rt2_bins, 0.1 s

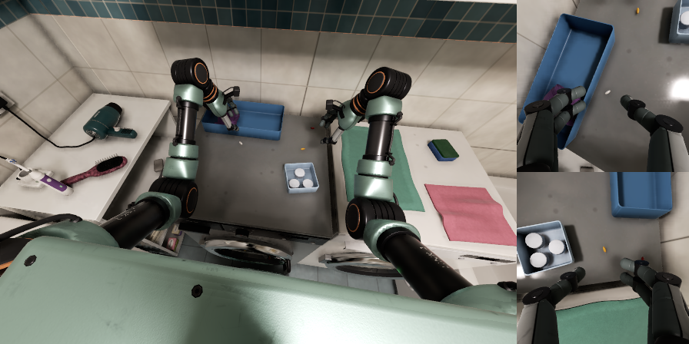R 624 -149 1001, 21 34 -92, 98 -2 22, 50, tips 0 -34 145, 12 33 147, -12 33 147. L 637 176 1002, 32 -32 -89, -92 -32 -22, 49, tips 0 34 145, 12 -32 146, -12 -32 147. Base. Head 9 57. Camera 124 11 1482, 53 8 -84, 15 -99 0

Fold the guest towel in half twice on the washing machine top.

0 128 128 128 128 128 128 154 128 128 128 128 128 128 128 128 128 125 124 128 131 127 113 155 128 128 128 128 128 128 128 128 128 128 128 128 128 128
